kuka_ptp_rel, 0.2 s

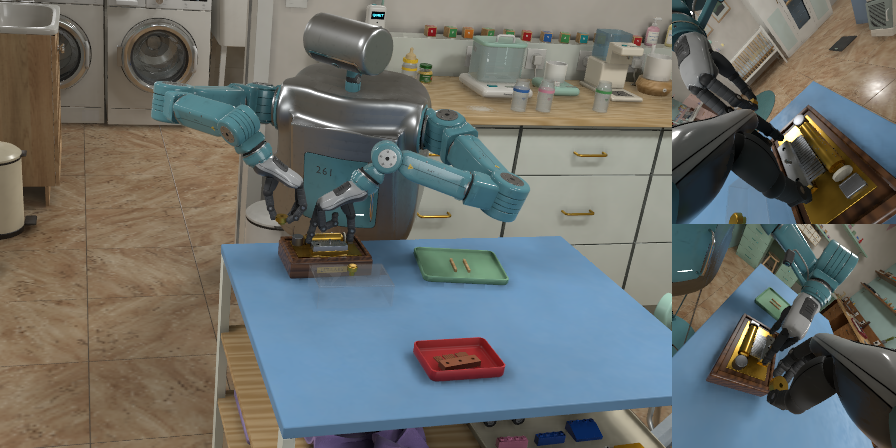R joints 116 30 -91 88 124 -67 -45, 525 -48 939, 0 0 -100, -16 99 0, 19, tips 15 28 125, 24 61 125, 6 63 125. L joints 91 39 -70 122 74 -70 20, 469 51 883, -1 0 -100, -48 88 1, 54, tips 15 -2 125, 15 -97 126, 6 -45 63. Torso joints 164. Base. Camera 2238 413 1680, -90 -18 -39, -23 97 9

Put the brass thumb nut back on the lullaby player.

R: PTP_REL {A1 -0.47, A2 -1.01, A3 0.57, A4 -1.11, A5 0.54, A6 -1.31, A7 -2.06}
R: GRIP(4.1)
L: PTP_REL {A1 2.09, A2 0.01, A3 2.00, A4 -0.67, A5 3.28, A6 -1.67, A7 0.10}
L: GRIP(64.4)
L: SET_thumb({thumb_x -0.1, thumb_y 8.5, thumb_z -1.0})
L: SET_index({index_x 0.0, index_y -5.1, index_z -2.1})
L: SET_middle({middle_x 0.0, middle_y 1.0, middle_z 5.6})
